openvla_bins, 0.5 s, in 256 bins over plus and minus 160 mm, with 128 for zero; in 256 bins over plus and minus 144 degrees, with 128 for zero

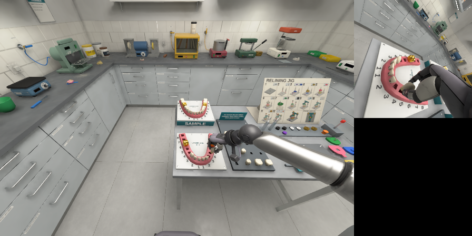R 172 150 569, 0 74 67, -75 -44 50, 9, tips 13 24 105, 13 52 106, 6 38 53, -9 36 47. Base. Camera 567, 0 -74 -67

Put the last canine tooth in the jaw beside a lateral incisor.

126 138 136 128 127 127 0 128 128 128 128 128 128 128 128 128 128 128 128 128 128 128
